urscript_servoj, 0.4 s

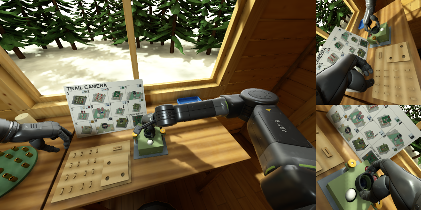R joints 89 36 -97 120 48 -69 72, 439 -52 92, 0 0 -100, 93 36 0, 50, tips 15 13 124, 24 78 125, 6 77 125, -10 42 56, -22 42 51. L joints 98 83 -90 119 109 -60 -27, 379 290 172, 0 0 -100, -51 86 0, 13, tips 15 -33 125, 24 -61 126, 7 -61 126, -10 -41 66, -22 -39 59. Torso joints 290. Base. Camera 96 -17 562, 74 -17 -65, -22 -98 1
servoj([1.5556, 0.6364, -1.6928, 2.0988, 0.8395, -1.2027, 1.2505]) # right
rq_move(123) # right
set_thumb([0.015, 0.013, 0.124]) # right
set_index([0.024, 0.078, 0.125]) # right
set_middle([0.006, 0.077, 0.125]) # right
set_ring([-0.010, 0.042, 0.056]) # right
set_little([-0.022, 0.042, 0.051]) # right
servoj([1.7041, 1.4483, -1.5774, 2.0724, 1.8979, -1.0556, -0.4794]) # left
rq_move(221) # left
set_thumb([0.015, -0.033, 0.125]) # left
set_index([0.024, -0.061, 0.126]) # left
set_middle([0.007, -0.061, 0.126]) # left
set_ring([-0.010, -0.041, 0.066]) # left
set_little([-0.022, -0.039, 0.059]) # left
set_torso([0.290])
set_base([0.000, 0.000, 0.0000])

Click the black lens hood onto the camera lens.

servoj([1.5676, 0.6370, -1.6830, 2.1054, 0.8575, -1.2144, 1.2481]) # right
rq_move(108) # right
set_thumb([0.015, 0.010, 0.124]) # right
set_index([0.024, 0.081, 0.125]) # right
set_middle([0.006, 0.081, 0.125]) # right
set_ring([-0.011, 0.042, 0.057]) # right
rq_move(223) # left
set_little([-0.021, -0.039, 0.059]) # left
set_base([0.000, 0.000, -0.0001])
